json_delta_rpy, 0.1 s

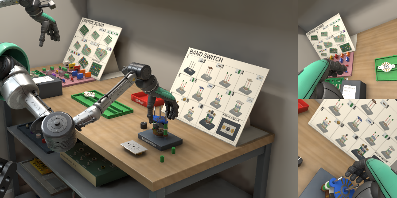R 335 -644 937, 0 0 -100, 87 -49 0, 61, tips 15 9 124, 21 86 126, 4 85 125, -12 86 122, -27 88 109. L 506 -67 1127, 0 0 -100, -100 0 0, 96, tips 15 12 123, 21 -106 124, 4 -106 125, -13 -107 122, -28 -104 102. Base. Camera -989 -1151 1525, 87 36 -34, 39 -92 1

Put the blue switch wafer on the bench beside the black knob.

{"right": {"grip": 0.63, "thumb": {"thumb_x": 0.0, "thumb_y": 2.6, "thumb_z": 0.0}, "index": {"index_x": 0.0, "index_y": -2.6, "index_z": 0.0}, "middle": {"middle_x": 0.0, "middle_y": -2.0, "middle_z": 0.0}, "ring": {"ring_x": 0.1, "ring_y": -3.3, "ring_z": 0.0}, "little": {"little_x": -0.1, "little_y": -2.1, "little_z": -0.3}}}
